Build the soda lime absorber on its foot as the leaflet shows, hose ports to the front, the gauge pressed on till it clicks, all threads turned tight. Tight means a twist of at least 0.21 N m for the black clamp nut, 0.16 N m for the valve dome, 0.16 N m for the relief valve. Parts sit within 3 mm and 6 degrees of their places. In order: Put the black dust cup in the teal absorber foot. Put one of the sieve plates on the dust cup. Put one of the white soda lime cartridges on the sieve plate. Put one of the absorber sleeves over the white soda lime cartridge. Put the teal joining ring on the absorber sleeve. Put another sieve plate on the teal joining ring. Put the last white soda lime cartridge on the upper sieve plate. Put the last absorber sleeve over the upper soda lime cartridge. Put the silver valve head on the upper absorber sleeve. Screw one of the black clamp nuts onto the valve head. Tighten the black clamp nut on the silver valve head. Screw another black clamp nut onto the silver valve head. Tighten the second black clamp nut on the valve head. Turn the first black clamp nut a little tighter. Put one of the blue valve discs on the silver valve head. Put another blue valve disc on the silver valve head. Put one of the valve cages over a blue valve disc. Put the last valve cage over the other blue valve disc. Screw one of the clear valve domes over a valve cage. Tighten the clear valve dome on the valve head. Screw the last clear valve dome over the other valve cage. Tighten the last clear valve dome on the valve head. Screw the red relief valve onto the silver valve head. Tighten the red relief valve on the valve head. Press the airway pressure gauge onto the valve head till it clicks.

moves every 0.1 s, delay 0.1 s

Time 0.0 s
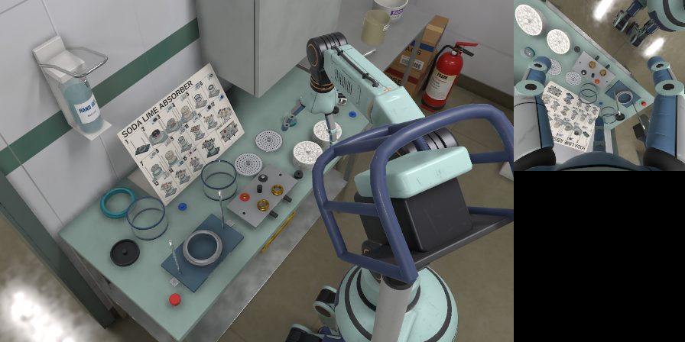C554 R540720450500600500450500413142t500418647i571541647m429541647e572653370

hold
B505500498
B516502491
B531503483
B544504476
B553505472
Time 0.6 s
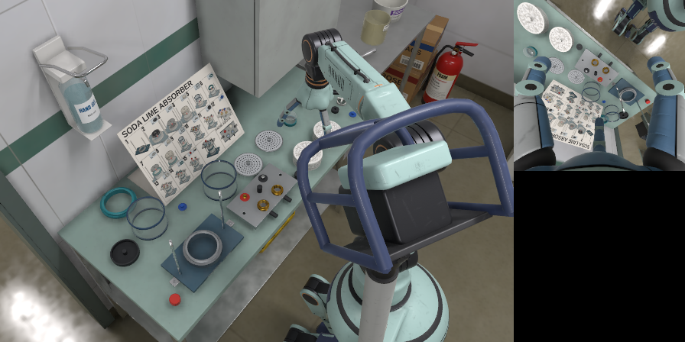C554 R533720456500600500446500416142t500418647i571541647m429541647e561653375

B557505470
B554504471
B546504475
B535503481
B521502489
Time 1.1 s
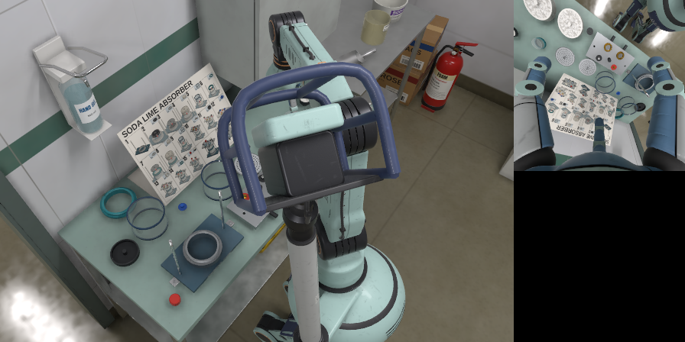C554 R516720473500600500438500422142t500418647i571541647m429541647e537653389

hold
hold
hold
hold
hold
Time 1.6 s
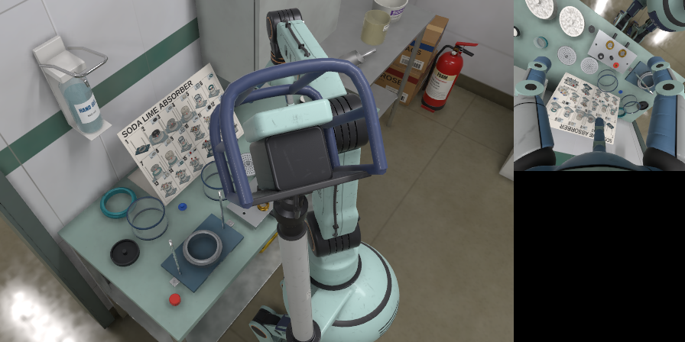C554 R516720473500600500437500422142t500418647i571541647m429541647e536653390

hold
hold
R494504495t500503500i497498500m503498500
R485509491t500512500i490494500m510494500
R478513487500499500500i490494500m510494500
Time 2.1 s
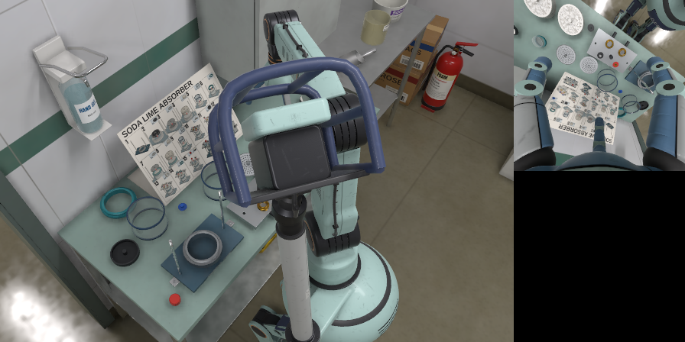C554 R513722471500600500437500422137t500423647i566538647m434538647e536653389

R473517483500498500500t500510499i491495499m509495499
R467521479500496500500t500506500i491495500m509495500
R463523476500495501500t500505500i490495500m510495500
R461524475500494501500t500505500i490494500m510494500
R461524475500493501500t500507500i490494500m510494500
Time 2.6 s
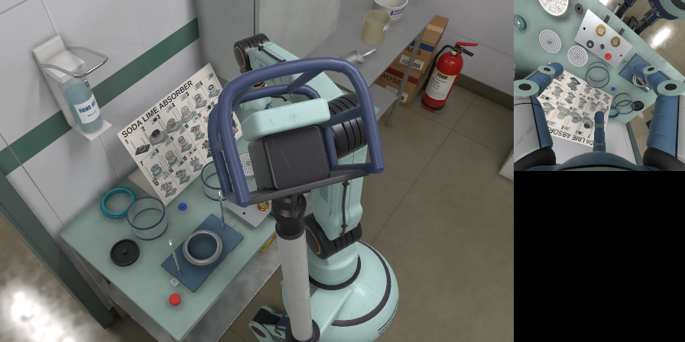C554 R495734460501600501443501418104t500436647i550529647m450529647e539652389

R460525474499492501500t500508500i490494500m510494500
R460525474499491501500t500508500i490494500m510494500
R460525475500491501500t500508500i490494500m510494500
R460525475500490501500t500509500i490494500m510494500
R460525475499490501500t500509500i489494500m511494500
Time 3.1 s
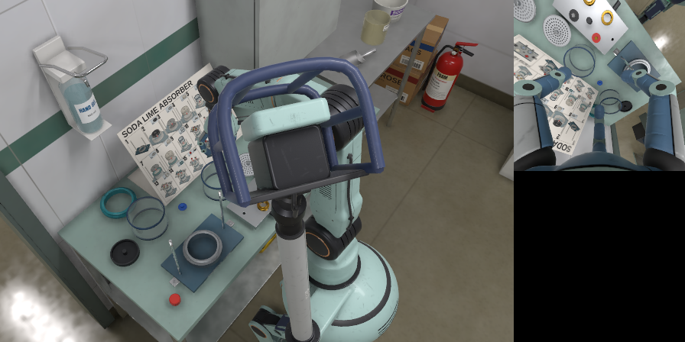C554 R473747447501600501458501409072t500449647i535520647m465520647e534653395

R461525476499490501500t500511500i489494500m511494500
R461526476499490501500t500512500i489494500m511494500
R461526476499490501500t500512500i495497500m505497500
R460527476500489501500t500512500i495497500m505497500
R460526475500489501500t500513500i496498500m504498500
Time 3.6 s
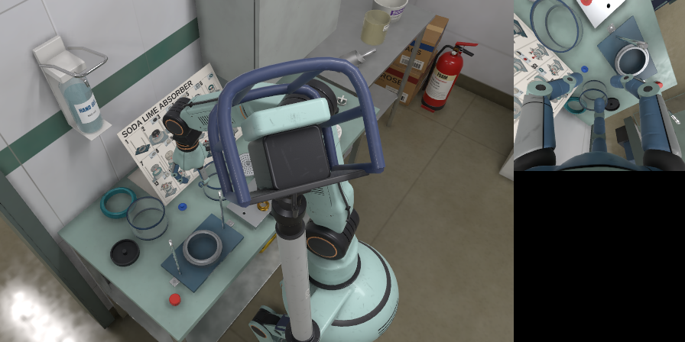C554 R451761434501600501476501403041t500467647i523513647m477513647e519657402

R460525475499490501500t500504499i493496498m507496498
R460524475499490501500t500514494i480488490m520488490
R461524474499490501500t500505499i495497498m505497498
R461523474500490501500t500512496i489493494m511493494
R460523475500491501500t500496503i511506505m489506505
